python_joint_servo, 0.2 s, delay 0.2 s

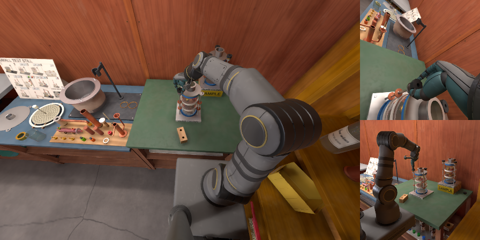R joints 9 7 26 103 27 41 -49, 474 195 232, 2 2 -100, 64 77 3, 15, tips 13 19 105, 12 56 105, 6 38 52. Torso joints 508. Base. Camera 9 163 667, 54 3 -84, 6 -100 0
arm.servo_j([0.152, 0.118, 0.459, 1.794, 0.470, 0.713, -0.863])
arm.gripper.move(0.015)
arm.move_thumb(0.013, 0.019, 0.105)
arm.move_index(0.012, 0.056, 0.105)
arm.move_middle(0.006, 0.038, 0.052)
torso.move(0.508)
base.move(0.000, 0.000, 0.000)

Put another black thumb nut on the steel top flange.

arm.servo_j([0.000, 0.036, 0.424, 1.881, -0.069, 0.565, 0.106])
arm.gripper.move(0.000)
arm.move_thumb(0.013, 0.032, 0.102)
arm.move_index(0.014, 0.043, 0.101)
